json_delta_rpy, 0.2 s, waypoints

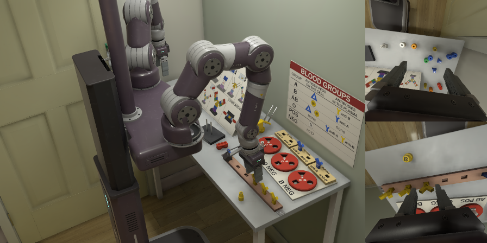R 315 -202 65, 14 -1 -99, -6 100 -2, 46. L 239 500 199, 0 0 -100, 0 100 0, 94. Base. Camera -316 -1201 1164, 28 76 -58, 91 -40 -8

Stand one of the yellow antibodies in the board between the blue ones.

{"right": {"position": {"x": 0.6, "y": 0.3, "z": -11.8}}, "left": {"position": {"x": -0.1, "y": -0.3, "z": 0.2}, "rotation": {"roll": 0.1, "pitch": 0.0, "yaw": 0.0}}, "base": {"forward": -0.1, "left": 0.2, "turn_left": 0.0}}
